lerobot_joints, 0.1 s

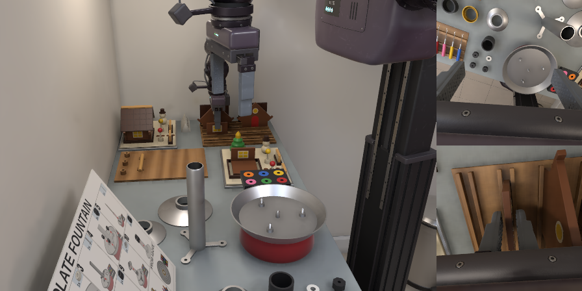R joints 7 90 -68 90 -29 0 105, 225 -547 56, 0 0 -100, -26 -96 0, 17. L joints 130 35 -123 106 -73 29 156, 474 169 427, 0 0 -100, 0 -100 0, 110. Torso joints 867. Base. Camera 741 804 665, -32 -84 -43, -93 36 0
{"right_j1.pos": 7.3, "right_j2.pos": 89.9, "right_j3.pos": -67.7, "right_j4.pos": 89.8, "right_j5.pos": -29.4, "right_j6.pos": 0.2, "right_j7.pos": 105.2, "right_grip.pos": 15, "left_j1.pos": 130.4, "left_j2.pos": 34.6, "left_j3.pos": -123.5, "left_j4.pos": 105.8, "left_j5.pos": -73.1, "left_j6.pos": 28.8, "left_j7.pos": 155.8, "left_grip.pos": 100, "t1.pos": 866.8, "forward.pos": 0.0, "left.pos": 0.0, "turn_left.pos": 0.0}

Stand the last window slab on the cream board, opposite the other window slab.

{"right_j1.pos": 7.3, "right_j2.pos": 89.9, "right_j3.pos": -67.7, "right_j4.pos": 89.8, "right_j5.pos": -29.4, "right_j6.pos": 0.2, "right_j7.pos": 105.3, "right_grip.pos": 6, "left_j1.pos": 130.4, "left_j2.pos": 34.5, "left_j3.pos": -123.5, "left_j4.pos": 105.8, "left_j5.pos": -73.1, "left_j6.pos": 28.8, "left_j7.pos": 155.8, "left_grip.pos": 100, "t1.pos": 866.8, "forward.pos": -0.2, "left.pos": 0.0, "turn_left.pos": 0.0}
